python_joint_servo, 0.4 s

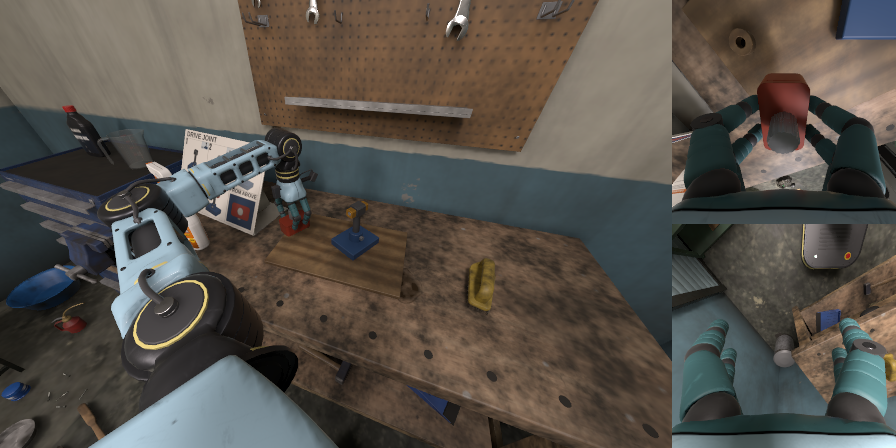R joints 28 135 -3 114 -40 98 105, 298 -367 317, 0 0 -100, 0 100 0, 112, tips 19 -66 131, 19 66 131, -19 66 131, -19 -66 131. L joints 100 101 -90 97 -91 99 -92, 346 564 112, 1 0 -100, 4 -100 0, 41, tips 18 28 130, 19 -29 131, -19 -28 131, -19 29 131. Torso joints 680. Base. Head 51 38. Camera 106 69 513, 49 61 -62, 78 -63 0
right.servo_j([0.488, 2.361, -0.046, 1.996, -0.705, 1.714, 1.837])
right.gripper.move(0.112)
right.move_thumb(0.019, -0.066, 0.131)
right.move_index(0.019, 0.066, 0.131)
right.move_middle(-0.019, 0.066, 0.131)
right.move_ring(-0.019, -0.066, 0.131)
left.servo_j([1.743, 1.761, -1.578, 1.684, -1.588, 1.726, -1.612])
left.gripper.move(0.041)
left.move_thumb(0.018, 0.028, 0.130)
left.move_index(0.019, -0.029, 0.131)
left.move_middle(-0.019, -0.028, 0.131)
left.move_ring(-0.019, 0.029, 0.131)
torso.move(0.680)
base.move(0.000, 0.000, 0.000)
head.move(0.891, 0.664)

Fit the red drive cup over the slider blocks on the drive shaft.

right.servo_j([0.488, 2.360, -0.048, 1.996, -0.706, 1.713, 1.836])
left.servo_j([1.812, 1.563, -1.402, 1.576, -1.570, 1.974, -1.513])
left.gripper.move(0.026)
left.move_thumb(0.018, 0.008, 0.124)
left.move_index(0.019, 0.003, 0.119)
left.move_middle(-0.019, 0.002, 0.119)
left.move_ring(-0.019, -0.003, 0.119)
